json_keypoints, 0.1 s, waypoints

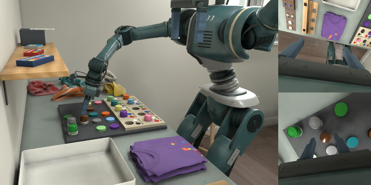R 580 -156 804, 30 -6 -95, -21 -98 0, 52. L 367 303 1161, 0 0 -100, 0 -100 0, 110. Base. Camera 739 903 1213, -35 -89 -30, -93 36 2
{"right": {"points": [543.5, -148.5, 918.0, 587.4, -121.3, 803.9, 572.4, -191.3, 803.9]}, "left": {"points": [366.9, 303.2, 1281.4, 367.1, 238.3, 1161.4, 367.0, 368.3, 1161.4]}, "base": [0.0, 0.0, 0.000]}

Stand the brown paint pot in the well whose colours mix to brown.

{"right": {"points": [543.9, -148.2, 884.6, 586.8, -120.6, 770.2, 572.3, -190.8, 770.3]}, "left": {"points": [367.3, 303.3, 1280.4, 367.4, 238.3, 1160.4, 367.3, 368.3, 1160.5]}, "base": [-0.1, 0.0, 0.001]}
